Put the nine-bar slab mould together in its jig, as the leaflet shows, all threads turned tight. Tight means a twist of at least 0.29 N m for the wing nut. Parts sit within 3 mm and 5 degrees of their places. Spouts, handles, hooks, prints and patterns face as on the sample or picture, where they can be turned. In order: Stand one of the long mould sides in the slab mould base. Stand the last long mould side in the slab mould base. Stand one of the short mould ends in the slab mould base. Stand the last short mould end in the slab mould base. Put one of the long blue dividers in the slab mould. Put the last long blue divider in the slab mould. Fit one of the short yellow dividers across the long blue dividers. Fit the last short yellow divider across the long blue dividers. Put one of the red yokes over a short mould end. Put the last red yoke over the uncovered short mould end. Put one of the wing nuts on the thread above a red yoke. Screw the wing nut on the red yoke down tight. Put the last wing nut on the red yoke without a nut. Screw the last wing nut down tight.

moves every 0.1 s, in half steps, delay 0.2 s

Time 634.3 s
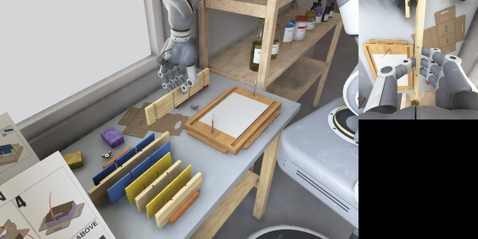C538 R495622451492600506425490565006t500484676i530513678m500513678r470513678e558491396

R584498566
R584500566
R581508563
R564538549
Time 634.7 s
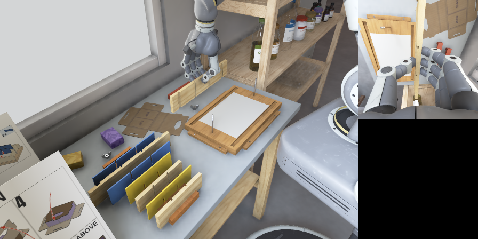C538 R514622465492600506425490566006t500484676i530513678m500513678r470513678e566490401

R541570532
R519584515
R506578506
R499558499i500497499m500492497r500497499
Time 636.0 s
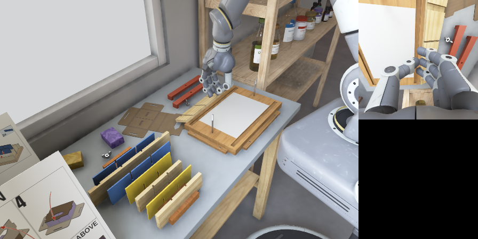C538 R526644475493600506425490566000t500492675i530504677m500511678r470504677e564499417

R493504510497500494500t500465501
R494504509497500494500i500521499m500519499r500521499
R494504509494500494500t500487499r500509500
R494504509494498494500
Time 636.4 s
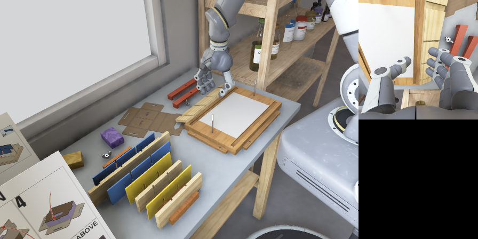C538 R525645476496600503425495566048t500465677i530538678m500536679r470538678e562501418

R494504509494500494500i500501500
R493502507496500496500
R494504509497500494500t500499500
R494504509496500493500
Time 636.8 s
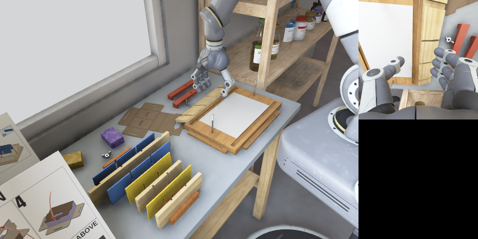C538 R524645478501600499425501566072t500452676i530547678m500547678r470546678e559504421

R493504510494500494500
R494506509496500496500
R494504509496500496500
R493504507494498494500
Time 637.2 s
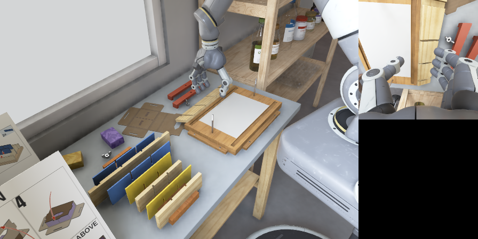C538 R523646480505600496425507565072t500451676i530547678m500547678r470547678e556508423

R494504509496498493500
R494504509497500494500
R493504507496500496500
R494504509494500494500
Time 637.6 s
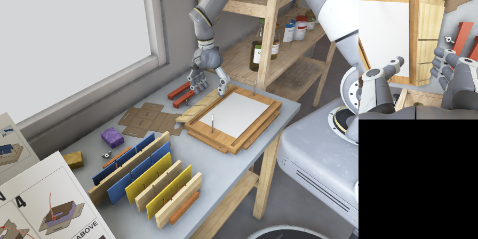C538 R522647482509599492425512564072t500451676i530547678m500547678r470547678e553512425

R494506509494500494500
R494504509497500494500
R494504509497500494500
R493504510496500496500
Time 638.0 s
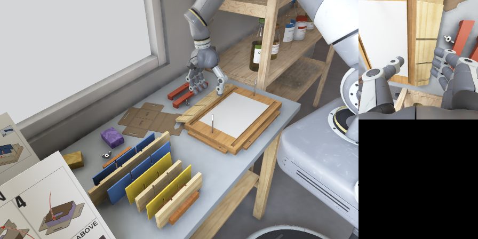C538 R520648484513598488425518564072t500451676i530547678m500547678r470547678e550516428

R494506509494500494500
R496506507494500494500
R494508506496500496500
R494510506499500496500
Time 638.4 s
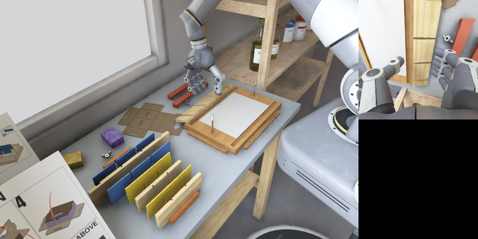C538 R519649486517597485426523563072t500451676i530547678m500547678r470547678e548521430

R497512506499498496500
hold
R500504500
hold
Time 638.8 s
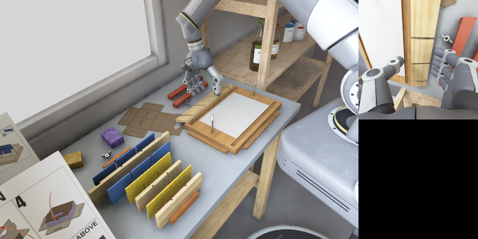C538 R518651487521596483427527562072t500451676i530547678m500547678r470547678e545525432

R500500500
hold
hold
R500510500
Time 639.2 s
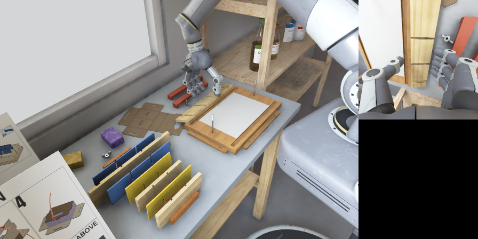C538 R518652487521596483426527562072t500451676i530547678m500547678r470547678e545526432

R500522500499502499500
R500528500
R500528500499500499500
R500522500
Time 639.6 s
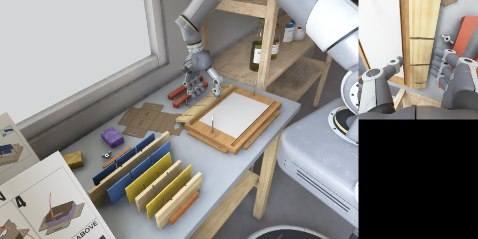C538 R518654487521596482427528562072t500451676i530547678m500547678r470547678e544527433

R500516500
R500510500
hold
hold
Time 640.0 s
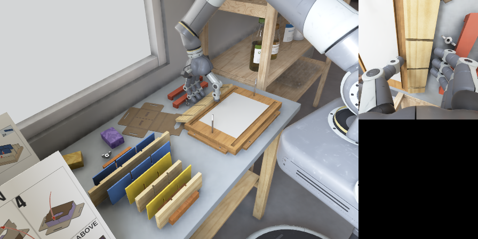C538 R518659487522596481427529562072t500451676i530547678m500547678r470547678e543531435

Rt500508500i500492500m500492500r500495500
R501504499t500510500i500490500m500490500
Rt500505500i500495500m500495500r500495500
Rt500499500i500495500m500495500r500495500
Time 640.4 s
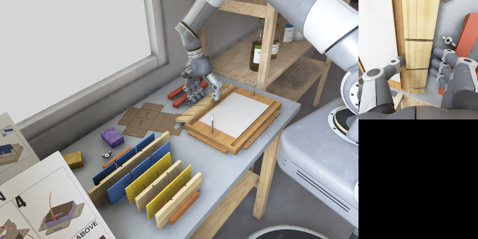C538 R518660487522596482427528562065t500454676i530543678m500543678r470544678e543531435

Rt500499500i500501500m500501500r500495500
Rt500504499i500499500m500499500r500499500
Rt500513498i500496499m500496499r500497499
Rt500519496i500491499m500491499r500493499
Rt500520495i500489498m500489498r500491498
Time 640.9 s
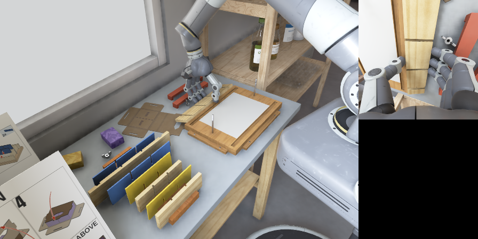C538 R518660487522596482427529562060t500456676i530540678m500540678r470539678e543531435

Rt500520495i500488498m500488498r500489498
hold
hold
R500496500
R500490500
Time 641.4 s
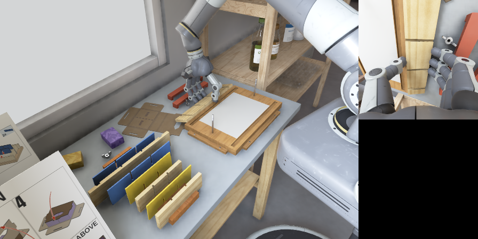C538 R518660487522596482427528562057t500459675i530539678m500539678r470539678e543531435

R500484500
R500482500t500519496i500490499m500490499r500492499
R499474501t500514497i500492499m500492499r500492499
R499466501t500510498i500493499m500493499r500494499
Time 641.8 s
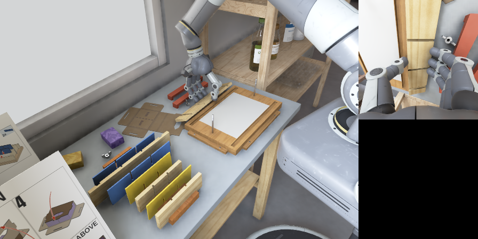C538 R518658487522596482427529562050t500463675i530536677m500536678r470536677e544530434

R500462500t500506499i500495499m500494499r500495499
R500466500t500503500i500496499m500496499r500497499
R500474500t500502500i500497499m500497499
R501484499t500501500r500498499
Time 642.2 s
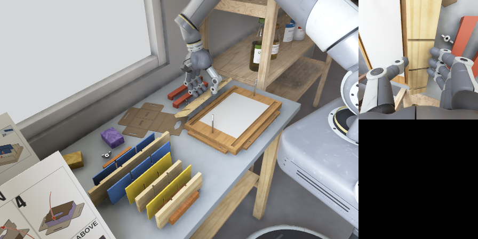C538 R518651487522596482427529562050t500464675i530537678m500537678r470537678e545526432

Ri500498500m500498500r500499500
Rt500501500i500499500m500499500
hold
Rt500502500i500499500
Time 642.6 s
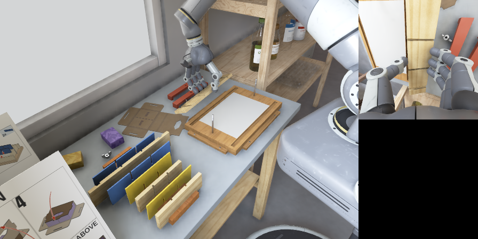C538 R518647487522596482427529562051t500462676i530536678m500536678r470536678e546524431

Rt500499500i500501500m500501500
hold
hold
R494510503500500503500t500497500i500502500m500502500r500502500
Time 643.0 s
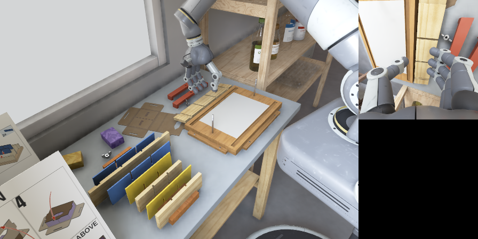C538 R518647487522596481427529562049t500464675i530536678m500536678r470536678e546524431

R489522506503502506500
R487530507506502506500m500501500
R486534509507502507500
R487534507507502507500
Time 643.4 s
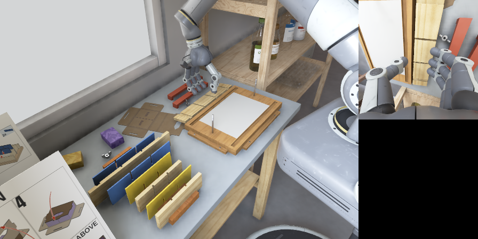C538 R517650488520596482427527563053t500461675i530537678m500537678r470537678e545525432

R492530506504502507500
R497524503
R501518499503500503500
R501512496
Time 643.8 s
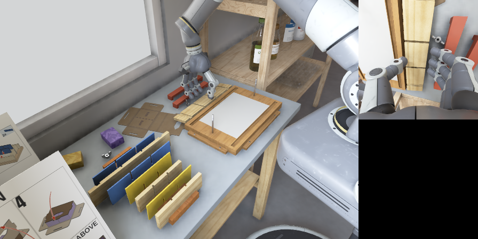C538 R514657489515598486427521565054t500460675i530538678m500538678r470538678e545528434

R501508496
hold
R501506499t500500501
Rt500500501
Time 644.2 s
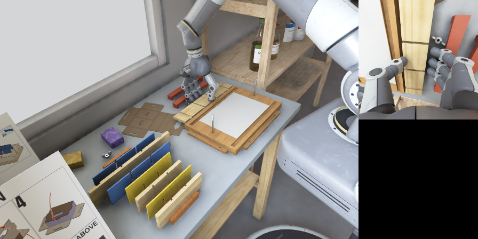C538 R514660489514598487427519565054t500460675i530538678m500538678r470538678e545528434

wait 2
Ri500494501m500494501r500494501
hold
Ri500493501m500493501r500493501
Ri500492500m500492500r500492500
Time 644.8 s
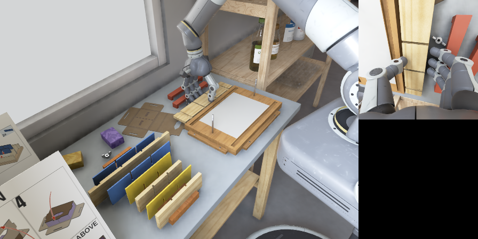C538 R514660489514598487427519565052t500460676i530535679m500535679r470535678e545528434

Ri500491499m500491499r500492499
Ri500491499m500491499r500491499
Ri500490498m500490498r500491499
Ri500489497m500489497r500490498
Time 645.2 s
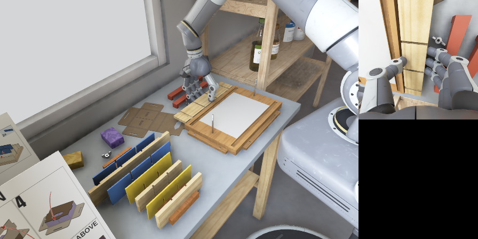C538 R514660489514598487427519565047t500458676i530528679m500528679r470528679e545528434

Ri500489497m500489497r500489497
Ri500489496m500489496r500489496
Ri500490497m500490497r500490497
hold
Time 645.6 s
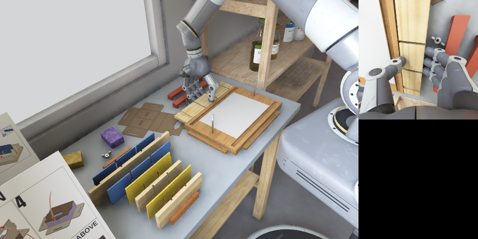C538 R514660489514598487427519565043t500456676i530523678m500522678r470522678e545529434

hold
R504498496497500497500
R501490499494500494500
R501486501491500492500i500503501m500503501r500504501
R503484500491500489500i500506502m500507502r500507502
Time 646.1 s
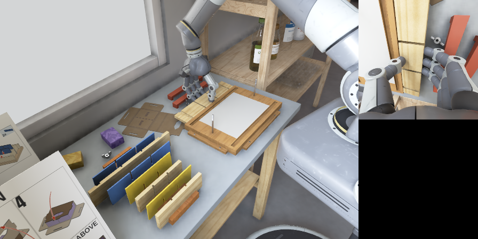C538 R514660489515598486427520565042t500455677i530521677m500521678r470521678e544529434

R503486500490500487500i500510502m500510502r500510502
R499484501490500487500m500506501r500505501
R499484501489500489500i500499500m500499500r500499500
R500484500489502489500i500496499m500496499r500496499
